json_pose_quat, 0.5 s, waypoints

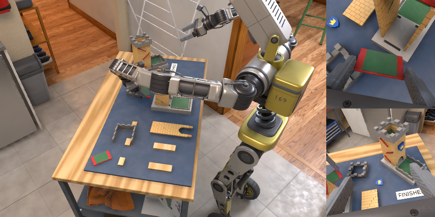R 514 -81 299, 76 41 -51, 47 -88 0, 95. L 547 225 118, -19 -51 -84, -76 62 -20, 81. Base. Camera -192 1007 1001, 44 -57 -69, -79 -61 0
{"right": {"position": [0.514, -0.081, 0.299], "rotation": [0.120, -0.844, -0.212, -0.478], "gripper": 0.095}, "left": {"position": [0.547, 0.225, 0.118], "rotation": [0.198, 0.384, -0.879, 0.203], "gripper": 0.081}, "base": [0.000, 0.000, 0.000]}

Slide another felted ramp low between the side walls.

{"left": {"position": [0.535, 0.199, 0.128], "rotation": [0.240, 0.234, -0.940, 0.062], "gripper": 0.071}}
